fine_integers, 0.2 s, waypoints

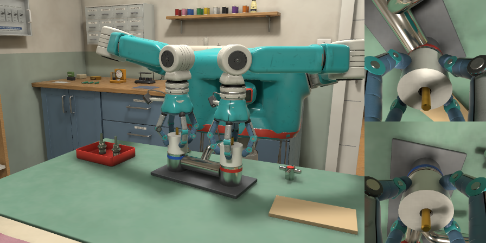R 476 -86 91, 0 0 -100, -67 74 0, 46, tips 0 -29 122, 30 0 123, 0 30 122, -29 0 122. L 514 68 92, 0 0 -100, -100 -3 0, 46, tips 0 29 123, 30 0 123, 0 -30 123, -30 0 123. Base. Camera 1262 230 338, -91 -35 -23, -36 93 0
47598,-8552,9094,11289,-29283,3,4560,0,-2876,12238,2998,0,12254,0,3024,12246,-2906,0,12240,51440,6812,9154,-22570,21798,38,4558,0,2885,12263,2954,0,12270,0,-3013,12267,-2957,0,12265,0,0,0

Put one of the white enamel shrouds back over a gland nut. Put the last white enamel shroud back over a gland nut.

47601,-8490,8941,11278,-29265,-13,3235,0,-2974,12237,2902,0,12252,0,2925,12245,-2803,0,12239,51444,6769,9096,-22566,21811,61,3245,0,2986,12263,2853,0,12269,0,-2912,12266,-2858,0,12265,-7,-1,-4
